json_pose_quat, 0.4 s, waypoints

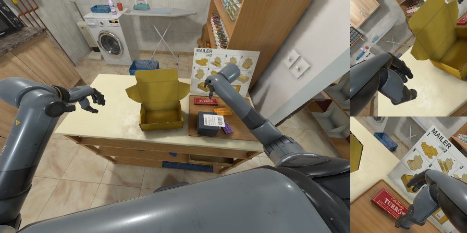R 614 -333 978, 2 1 -100, 99 -15 2, 77, tips 17 0 124, 28 94 125, 6 93 124, -17 93 121. L 516 248 1084, 8 -3 -100, -90 42 -9, 26, tips 16 -25 124, 25 -68 125, 6 -68 124, -15 -69 121. Base. Head -12 55. Camera 121 -15 1479, 56 -12 -82, -21 -98 0
{"right": {"position": [0.614, -0.333, 0.978], "rotation": [0.003, 0.759, 0.651, 0.009], "gripper": 0.077, "thumb": [0.017, 0.000, 0.124], "index": [0.028, 0.094, 0.125], "middle": [0.006, 0.093, 0.124], "ring": [-0.017, 0.093, 0.121]}, "left": {"position": [0.516, 0.248, 1.084], "rotation": [0.026, -0.538, 0.842, -0.036], "gripper": 0.026, "thumb": [0.016, -0.025, 0.124], "index": [0.025, -0.068, 0.125], "middle": [0.006, -0.068, 0.124], "ring": [-0.015, -0.069, 0.121]}, "base": [0.000, 0.000, 0.000], "head": [-0.209, 0.959]}

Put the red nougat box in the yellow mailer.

{"right": {"position": [0.632, -0.349, 0.910], "rotation": [-0.002, 0.794, 0.607, 0.006], "gripper": 0.078, "ring": [-0.016, 0.093, 0.121]}, "left": {"gripper": 0.027}, "head": [-0.212, 0.957]}
